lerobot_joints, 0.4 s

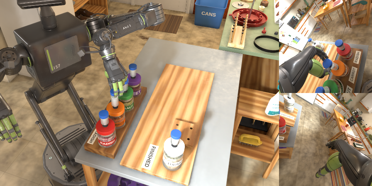R joints 54 83 -12 128 87 -98 39, 359 -352 281, 0 0 -100, 100 0 0, 96, tips 15 -12 123, 21 106 124, 4 106 125, -13 107 122, -28 104 102. L joints 114 34 -90 125 77 -84 82, 409 54 234, 0 1 -100, -98 18 0, 32, tips 15 -24 124, 24 -71 125, 6 -71 125, -10 -43 56, -22 -42 51. Torso joints 376. Base. Camera 1112 -414 991, -56 48 -68, 65 76 0
{"right_j1.pos": 53.6, "right_j2.pos": 82.9, "right_j3.pos": -12.3, "right_j4.pos": 127.5, "right_j5.pos": 87.3, "right_j6.pos": -97.7, "right_j7.pos": 39.1, "right_grip.pos": 100, "right_thumb_x.pos": 14.9, "right_thumb_y.pos": -12.0, "right_thumb_z.pos": 123.1, "right_index_x.pos": 21.1, "right_index_y.pos": 105.6, "right_index_z.pos": 124.2, "right_middle_x.pos": 3.9, "right_middle_y.pos": 106.3, "right_middle_z.pos": 125.3, "right_ring_x.pos": -12.5, "right_ring_y.pos": 106.7, "right_ring_z.pos": 121.6, "right_little_x.pos": -28.2, "right_little_y.pos": 104.4, "right_little_z.pos": 102.2, "left_j1.pos": 113.9, "left_j2.pos": 34.1, "left_j3.pos": -90.3, "left_j4.pos": 124.6, "left_j5.pos": 77.0, "left_j6.pos": -83.9, "left_j7.pos": 82.1, "left_grip.pos": 34, "left_thumb_x.pos": 15.4, "left_thumb_y.pos": -23.9, "left_thumb_z.pos": 124.1, "left_index_x.pos": 23.6, "left_index_y.pos": -71.4, "left_index_z.pos": 125.4, "left_middle_x.pos": 6.2, "left_middle_y.pos": -71.0, "left_middle_z.pos": 125.0, "left_ring_x.pos": -10.0, "left_ring_y.pos": -43.3, "left_ring_z.pos": 55.7, "left_little_x.pos": -22.1, "left_little_y.pos": -42.2, "left_little_z.pos": 50.9, "t1.pos": 375.5, "forward.pos": 0.0, "left.pos": 0.0, "turn_left.pos": 0.0}

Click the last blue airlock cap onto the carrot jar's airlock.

{"right_j1.pos": 53.7, "right_j2.pos": 82.8, "right_j3.pos": -12.4, "right_j4.pos": 127.5, "right_j5.pos": 87.3, "right_j6.pos": -97.7, "right_j7.pos": 39.1, "right_grip.pos": 100, "right_thumb_x.pos": 14.9, "right_thumb_y.pos": -12.0, "right_thumb_z.pos": 123.1, "right_index_x.pos": 21.1, "right_index_y.pos": 105.6, "right_index_z.pos": 124.3, "right_middle_x.pos": 3.9, "right_middle_y.pos": 106.3, "right_middle_z.pos": 125.3, "right_ring_x.pos": -12.6, "right_ring_y.pos": 106.7, "right_ring_z.pos": 121.6, "right_little_x.pos": -28.2, "right_little_y.pos": 104.3, "right_little_z.pos": 102.2, "left_j1.pos": 113.2, "left_j2.pos": 34.4, "left_j3.pos": -90.7, "left_j4.pos": 125.7, "left_j5.pos": 75.9, "left_j6.pos": -83.8, "left_j7.pos": 83.0, "left_grip.pos": 18, "left_thumb_x.pos": 16.5, "left_thumb_y.pos": -37.8, "left_thumb_z.pos": 120.8, "left_index_x.pos": 22.7, "left_index_y.pos": -64.1, "left_index_z.pos": 124.0, "left_middle_x.pos": 6.1, "left_middle_y.pos": -64.1, "left_middle_z.pos": 123.0, "left_ring_x.pos": -10.1, "left_ring_y.pos": -43.5, "left_ring_z.pos": 55.4, "left_little_x.pos": -21.7, "left_little_y.pos": -42.2, "left_little_z.pos": 51.0, "t1.pos": 375.5, "forward.pos": -0.1, "left.pos": -0.1, "turn_left.pos": 0.0}
